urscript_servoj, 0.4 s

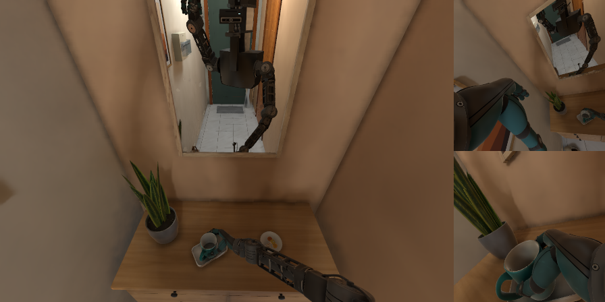R joints 29 24 -52 47 -19 17 127, 638 -154 66, 23 83 -50, 97 -26 2, 70, tips 15 5 124, 20 90 125, 4 90 125, -13 90 121. L joints 151 10 -92 47 -74 108 -141, 455 72 951, -1 0 -100, -100 0 1, 96, tips 15 12 123, 21 -106 124, 4 -106 125, -13 -107 122. Torso joints 514. Base. Camera 237 -40 913, 71 -37 -59, -46 -89 0
servoj([0.5143, 0.4210, -0.8997, 0.8235, -0.3395, 0.2995, 2.2187]) # right
rq_move(68) # right
set_thumb([0.015, 0.005, 0.124]) # right
set_index([0.020, 0.090, 0.125]) # right
set_middle([0.004, 0.090, 0.125]) # right
set_ring([-0.013, 0.090, 0.121]) # right
servoj([2.6295, 0.1756, -1.6003, 0.8254, -1.2889, 1.8830, -2.4552]) # left
rq_move(0) # left
set_thumb([0.015, 0.012, 0.123]) # left
set_index([0.021, -0.106, 0.124]) # left
set_middle([0.004, -0.106, 0.125]) # left
set_ring([-0.013, -0.107, 0.122]) # left
set_torso([0.514])
set_base([0.000, 0.000, 0.0000])

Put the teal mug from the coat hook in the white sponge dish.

servoj([0.5143, 0.4101, -0.8926, 0.8044, -0.3384, 0.3070, 2.2082]) # right
rq_move(108) # right
set_thumb([0.016, 0.030, 0.121]) # right
set_index([0.020, 0.075, 0.125]) # right
set_middle([0.004, 0.083, 0.125]) # right
set_ring([-0.012, 0.086, 0.121]) # right
